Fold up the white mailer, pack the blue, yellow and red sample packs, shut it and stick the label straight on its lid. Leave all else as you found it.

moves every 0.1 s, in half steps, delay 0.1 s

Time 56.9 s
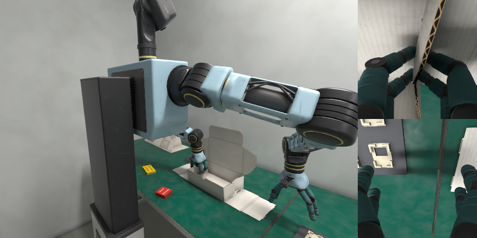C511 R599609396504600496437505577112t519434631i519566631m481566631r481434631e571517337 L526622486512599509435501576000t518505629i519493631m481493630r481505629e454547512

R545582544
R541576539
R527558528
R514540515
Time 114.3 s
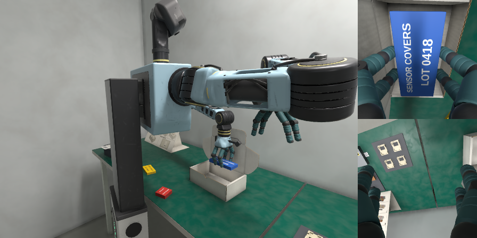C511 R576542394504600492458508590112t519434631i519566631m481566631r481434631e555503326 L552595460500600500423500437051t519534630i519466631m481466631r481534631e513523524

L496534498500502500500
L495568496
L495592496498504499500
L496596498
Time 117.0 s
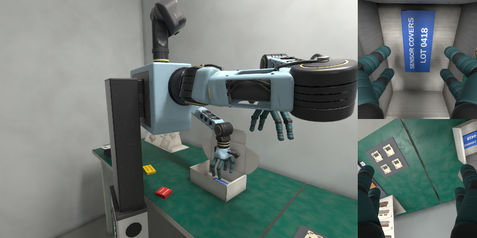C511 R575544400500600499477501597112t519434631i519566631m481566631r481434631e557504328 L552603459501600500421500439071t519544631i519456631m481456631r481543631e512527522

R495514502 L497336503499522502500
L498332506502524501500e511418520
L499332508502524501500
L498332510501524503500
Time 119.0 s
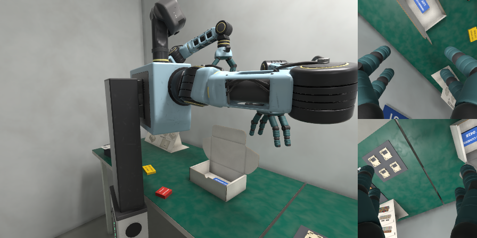C511 R575546400500600500479500598112t519434631i519566631m481566631r481434631e557504328 L556493492500600499400500502071t519544631i519456631m481456631r481543631e494463531

L502648562502524501500e484568558
L499658543502524501500e488568549
L497662527500524500500e491568542
L497664518500524500500e498574536
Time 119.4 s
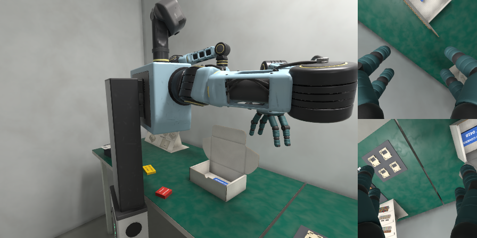C511 R575546401500600500479500598112t519434631i519566631m481566631r481434631e557504328 L557518501499600500401499516071t519544631i519456631m481456631r481543631e491474539

L497664512500524500500
L496656509501524498500
L498612506
L497562503499510497500
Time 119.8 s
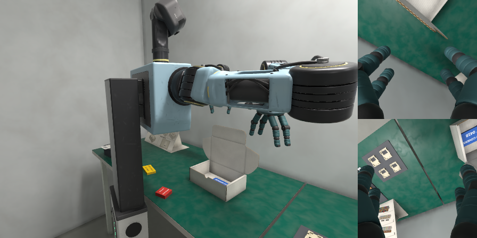C511 R575546401500600500479500598112t519434631i519566631m481566631r481434631e557504328 L557543503499600500404499529071t519544631i519456631m481456631r481543631e492485544

L496520498
hold
L496498498500500500500
hold
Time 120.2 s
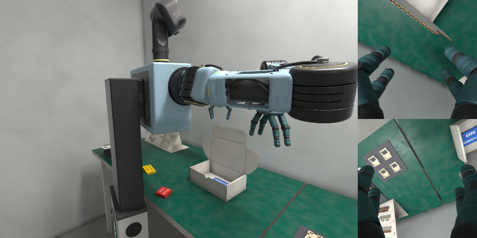C511 R575546400500600500479500598112t519434631i519566631m481566631r481434631e557504328 L557546503500600500405500530071t519544631i519456631m481456631r481543631e492486544

B499500502
B495499510
B490498522
B485497535
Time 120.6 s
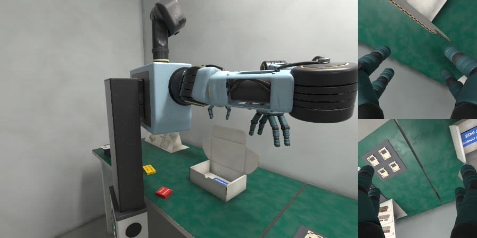C511 R575546402499600500478500597112t519434631i519566631m481566631r481434631e557504328 L555546504500600500404500528071t519544631i519456631m481456631r481543631e490486544

B480497545
B476496555
B472495564
B469493572
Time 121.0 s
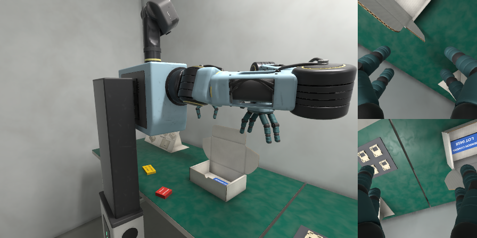C511 R569546411500600500465500594112t519434631i519566631m481566631r481434631e562504334 L536545509500600500401500515071t519544631i519456631m481456631r481543631e469486541

B467493577
B465492581
B464492582
B464492583
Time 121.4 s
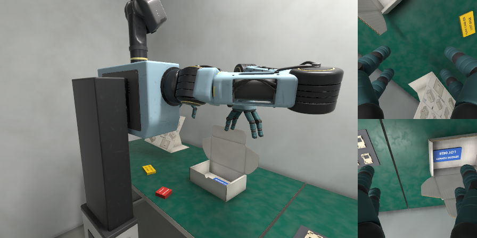C511 R558546426500600500442500582112t519434631i519566631m481566631r481434631e570504351 L500546513500600499401500490071t519544631i519456631m481456631r481543631e425486525

B466493581
B467493577
B469494571
B472494565
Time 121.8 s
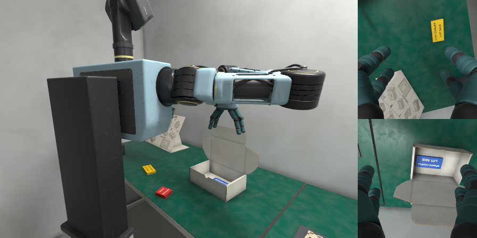C511 R546546435500600500427500569112t519434631i519566631m481566631r481434631e573504363 L473545509500600500404500471071t519544631i519456631m481456631r481543631e400486509

B476495556
B480496546
B484498535
B490499524
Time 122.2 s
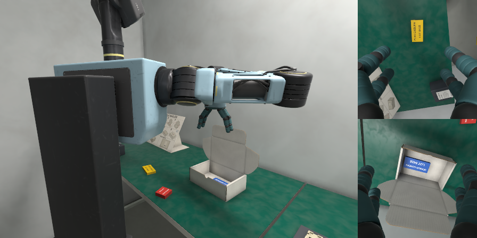C511 R535546441500600500417500556112t519434631i519566631m481566631r481434631e573504376 L451545502500600500411500455071t519544631i519456631m481456631r481543631e376486486

B495499511
hold
hold
hold
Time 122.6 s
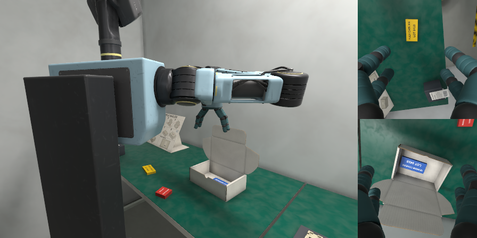C511 R534546442500600500416500554112t519434631i519566631m481566631r481434631e573504377 L449546501500600500411500454071t519544631i519456631m481456631r481543631e374486484

hold
hold
hold
hold
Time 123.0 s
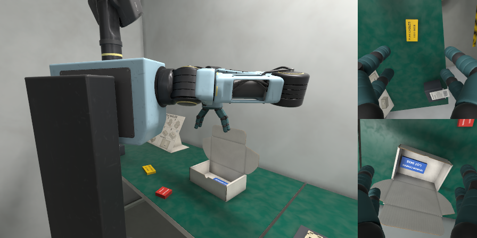C511 R534546441500600500416500554112t519434631i519566631m481566631r481434631e573504377 L449545501500600500411500454071t519544631i519456631m481456631r481543631e374486484

hold
L503524514t500502500i500498500m500498500r500503500
L507550527t500505500i500495500m500495500r500506500
L507590534
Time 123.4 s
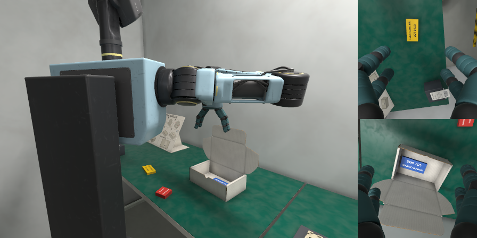C511 R534546441500600500416500554112t519434631i519566631m481566631r481434631e573504377 L449547502500600500411500454072t519545631i519456631m481456631r481544631e374487484

L507618534t500505500i500495500m500495500r500505500
L506640526t500504500i500495500m500495500r500504500e525556514
L503646518t500505500i500495500m500495500r500505500e529556512
L501650513t500505500i500495500m500495500r500505500
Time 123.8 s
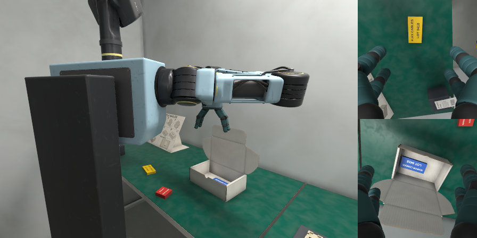C511 R534546442500600500416500554112t519434631i519566631m481566631r481434631e573504377 L451569508500600499411499453086t519551631i519449631m481449631r481551631e379496487

L500650506
L500652504
L498644501
L497604499
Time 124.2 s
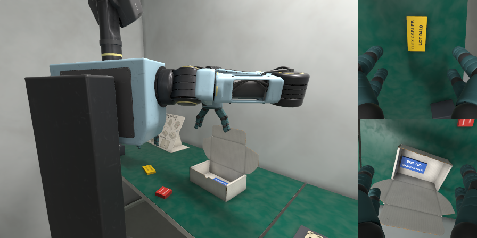C511 R534546441500600500416500554112t519434631i519566631m481566631r481434631e573504377 L451590509499600499411499454092t519555631i519446631m481446631r481554631e383505488

hold
L497520497
hold
hold
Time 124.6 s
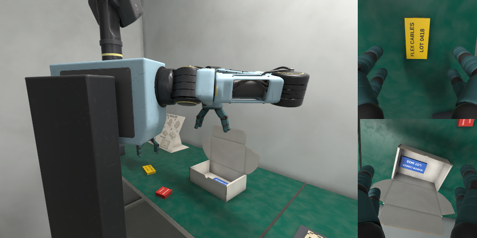C511 R534546441500600500416500554112t519434631i519566631m481566631r481434631e573504377 L451600509500600499411500454092t519555631i519446631m481446631r481554631e386512487

hold
L499536498t500497501i500503501m500503501r500497501e517514500
L501572497t500492501i500510501m500510501r500490501e529534497
L501602497t500495500i500504500m500504500r500496500e538552493
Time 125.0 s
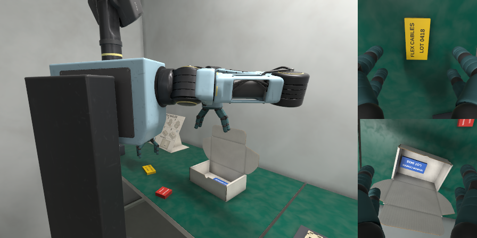C511 R534546441500600500416500554112t519434631i519566631m481566631r481434631e573504377 L451605509500600499411500454087t519552631i519449632m481449632r481552632e387513487

L500606496t500496499i500503499m500503499r500497499
L498588496t500496500i500502499m500502499r500498499
L497566497502502499500t500496500i500504499m500503499r500497499
L497548499t500496500i500505500m500504500r500495500
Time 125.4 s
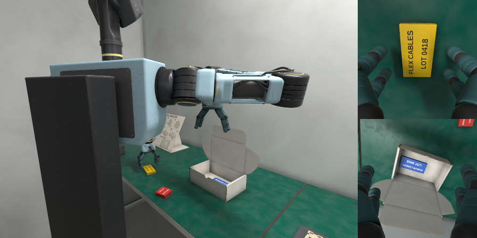C511 R534546442500600500416500554112t519434631i519566631m481566631r481434631e573504377 L452619509500600499411499454078t519547631i519453631m481453631r481548631e392521486

L497538499t500491500i500513500m500513500r500487500
L499526498502500499500t500499500i500501500m500501500r500499500
Lt500502500i500498500
hold
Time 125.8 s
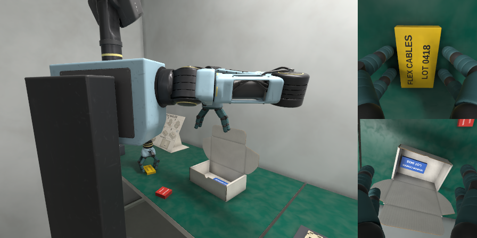C511 R534546441500600500416500554112t519434631i519566631m481566631r481434631e573504377 L451625509500600500411500454065t519541631i519460631m481459631r481541631e394525484

Lt500495500i500505500m500505500r500495500
Lt500495500i500505500m500505500r500495500
Lt500495500r500495500
L497500499t500495500i500505500m500505500r500495500
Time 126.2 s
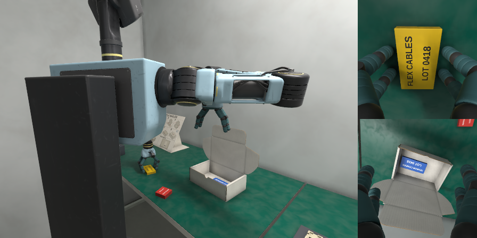C511 R534546441500600500416500554112t519434631i519566631m481566631r481434631e573504377 L452625509500600500411500454062t519539631i519461631m481461631r481539631e394525484

Lt500495500i500505500m500505500r500495500
Lt500495500i500505500m500505500r500495500
Lt500495500i500505500m500505500r500495500
Lt500495500i500505500m500505500r500495500
Lt500501500i500501500m500501500r500499500
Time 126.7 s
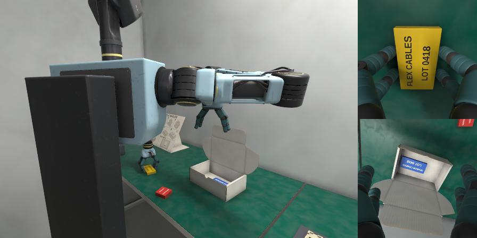C511 R534546441500600500416500554112t519434631i519566631m481566631r481434631e573504377 L451626509500600500411500454052t519534631i519465631m481465631r481534631e394525484

Lt500494499i500510499m500510499r500491499
Lt500488497i500520496m500519496r500481496
Lt500482496i500527493m500527493r500474493
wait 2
R453494502t500502500i500499500m500498500r500501500 L499470498
R410492506t500505502i500492503m500492503r500508503 L497436497
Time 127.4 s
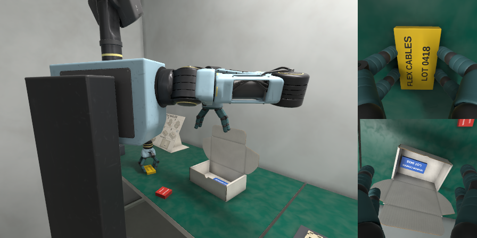C511 R534546441500600500416500555112t519434631i519566631m481566631r481434631e573504378 L451626509500600500411500454048t519532630i519468631m481468631r481532631e394525484

R372510509t500504500i500496500m500496500r500504500 L492396497e462434518
R360534511t500504499i500497499m500496499r500503499 L485370495
R359560510i500499498r500501498 L474354489
R363576508t500503499i500498499m500497499r500502499 L465350482
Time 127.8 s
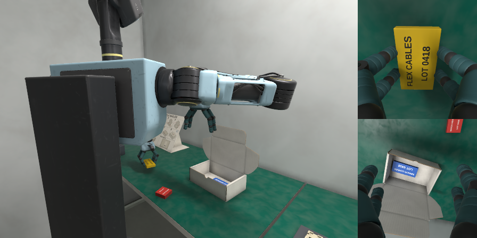C511 R518547443501600499416501555106t519439632i519561632m481561632r481439632e572508393 L451612509500600501411501454048t519532630i519468631m481468631r481532631e389517487

R371588507t500505500i500496500m500496500r500504500e444556613 L453350474e421420491
R379600506t500505500i500495500m500495500r500505500 L443354471e418422484
R392612505 L434360464
R403622505t500506501i500491501m500491501r500508501 L427366463
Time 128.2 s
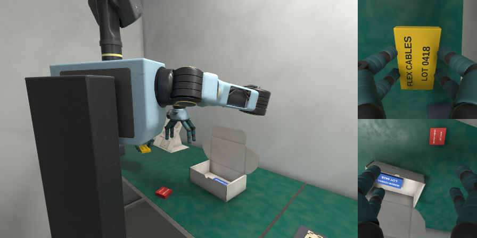C511 R497561446501600499416501555098t519444631i519558631m481557631r481442631e564517412 L444588506501600501411501454048t519532630i519468631m481468631r481532631e376504486

R417630503t500501500i500499500m500499500r500501500 L420370457
R432638502503500501500t500499500 L413374455
R451646501 L407380451
R469644498 L404384448
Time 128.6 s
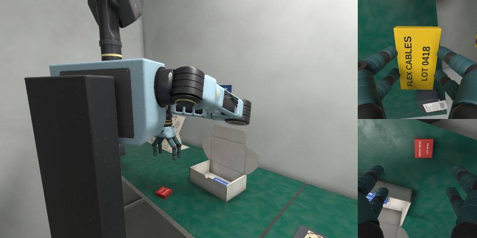C511 R483581447501600499416501555091t519447631i519554632m481553631r481446632e554529421 L432567500501600501411502454048t519532630i519468631m481468631r481532631e359495479

R484606498 L398390446
L395400443
R500522496 L388420442
L391444443
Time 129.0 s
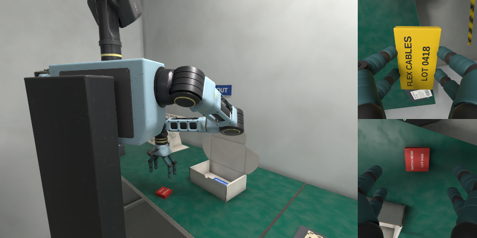C511 R478600447501600499416501555093t519445631i519555631m481554631r481445631e549537420 L413547491501600501411502454048t519532630i519468631m481468631r481532631e339495462

L420468457
L455486475
hold
R504500500 L498498496
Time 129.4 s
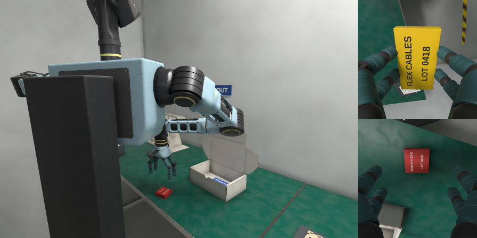C511 R478600447500600500416501555093t519445631i519555631m481554631r481445631e549537420 L401542485501600501411501454048t519532630i519468631m481468631r481532631e332498452

hold
hold
hold
hold
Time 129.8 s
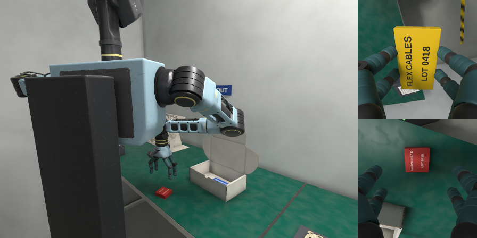C511 R478601447500600500416500555093t519445631i519555631m481554631r481445631e549537420 L401542485500600500411500454048t519532630i519468631m481468631r481532631e332498452

R500498496 L502498495
hold
hold
hold
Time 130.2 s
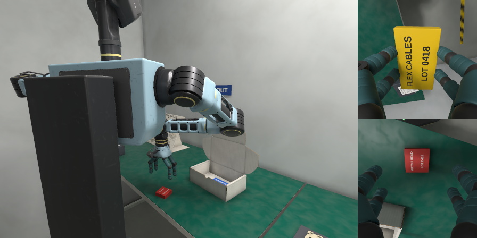C511 R478600447500600500416500555093t519445631i519555631m481554631r481445631e549537420 L401542485500600500411500454048t519532630i519468631m481468631r481532631e332498452

hold
R501536497t500502500i500498500m500497500r500502500
R502572499t500507501i500490501m500490501r500510501
R504602498t500505500i500496500m500495500r500504500e483528490 L501498497
R503608497t500504500i500496500m500496500r500503500
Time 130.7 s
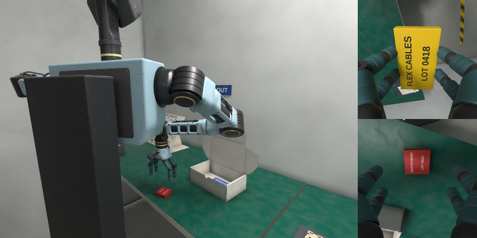C511 R478605447500600499416501555089t519447631i519553632m481552631r481447632e548539419 L401542485500600500411500454048t519532630i519468631m481468631r481532631e332498452

R503590497t500503499i500497499m500498499r500502499
R501566497t500503499r500503499
R501548497t500502500
R500538496t500505500i500494500m500493500r500506500
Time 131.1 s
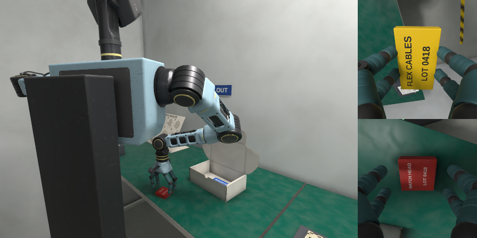C511 R479621447501600499416501555077t519453631i519547631m481546631r481453631e545544418 L401542485500600500411500454048t519532630i519468631m481468631r481532631e332498452

R501526497t500501500i500499500m500499500r500501500
Rm500501500
R501504497t500498500i500502500
Rt500506500i500495500m500495500r500505500
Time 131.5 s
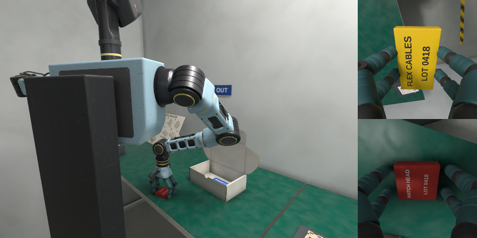C511 R479625447500600500416501555074t519455631i519545631m481545631r481455631e544545417 L401542485500600500411500454048t519532630i519468631m481468631r481532631e332498452

Rt500506500i500495500m500495500r500505500
Rm500495500r500505500
Rt500505500i500495500m500495500r500505500
Rt500505500i500495500m500495500r500505500
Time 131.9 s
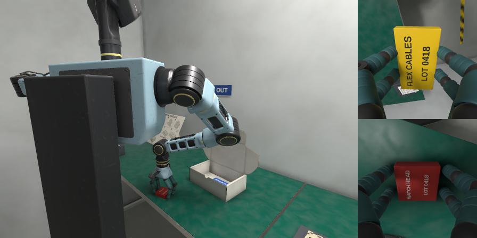C511 R479625447500600500416501555064t519460631i519541631m481541631r481459631e544545417 L401542485500600500411500454048t519532630i519468631m481468631r481532631e332498452

Rt500505500i500495500m500495500r500505500
Rt500505500i500495500m500495500r500505500
Rt500501500i500495500m500495500r500505500
Ri500500499m500499500r500505500
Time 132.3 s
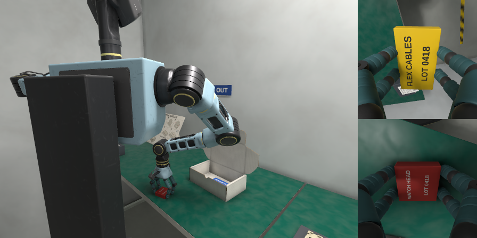C511 R479625447500600500416500555056t519464631i519536631m481536631r481464631e544545417 L401542485500600500411500454048t519532630i519468631m481468631r481532631e332498452

Rt500504499i500494499m500494499r500506499
Rt500511499i500484498m500484498r500515498
Rt500517497i500474495m500474495r500524495
Rt500517497i500473494m500473494r500526494
Ri500474494
Rm500475494
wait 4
R502500499
hold
hold
hold
R502470499 L539476495500484500500
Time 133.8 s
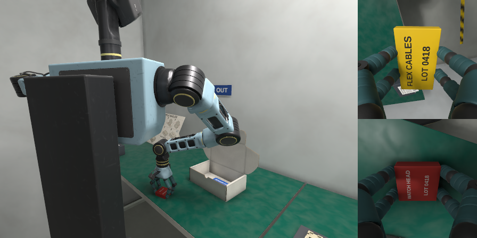C511 R479626447500600500416500555052t519466631i519535631m481534631r481466631e544545417 L401542485500600500411500454048t519532630i519468631m481468631r481532631e332498452

R502438499500504500500 L579456492500466500500e549448567
R508398499500518500500 L619452491500452500500
R515372500497536499500 L638464489500448500500
R529356501495550498500e536454503 L648482487500446500500
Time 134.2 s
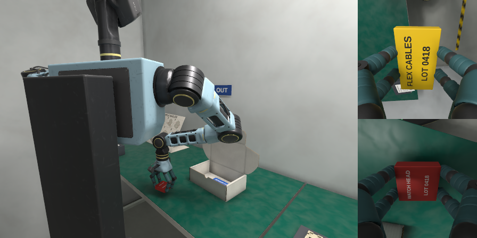C511 R479612447500600500421500561052t519466631i519535631m481534631r481466631e548541417 L416535484499600500423499436048t519532630i519468631m481468631r481532631e343489465

R540350503494558496500e539448501 L649496485501446497500
R554354504494560496500 L649510485501446497500
R566358503495560498500 L645524484501446497500
R578364505495558498500 L635548486501446497500e629480553
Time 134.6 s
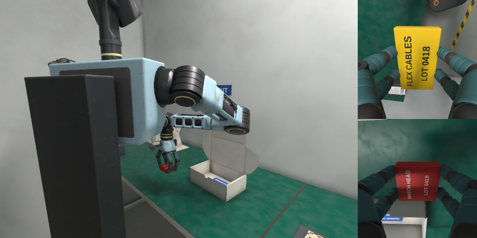C511 R487589448501600497445503583052t519466631i519535631m481534631r481466631e555533416 L439536482499600500446499416048t519532630i519468631m481468631r481532631e364480478

R587370506497558497500 L616566488501450497500
R596376508497560497500 L578556490501464497500
R601380509499560498500 L541534494
R607386508499560498500
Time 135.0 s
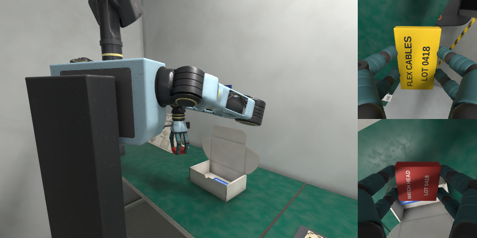C511 R502568449499600495475504597052t519466631i519535631m481534631r481466631e564523408 L455545480498600499466499406048t519532630i519468631m481468631r481532631e379479483

R611390509501560497500
R617398511503560497500 L497500497501500497500
R623408511503560497500
R630430512506560498500
